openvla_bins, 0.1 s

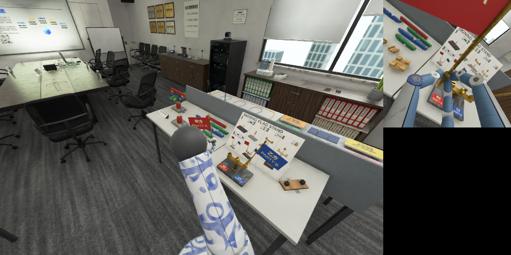R 129 90 874, 66 -14 74, 74 30 -60, 9, tips 0 -16 147, 10 6 144, -8 7 144. Base. Camera 800, 0 -82 -58

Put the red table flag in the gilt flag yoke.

141 127 130 127 145 140 0 128 128 128 128 128 128 128 128 128 128 128 128
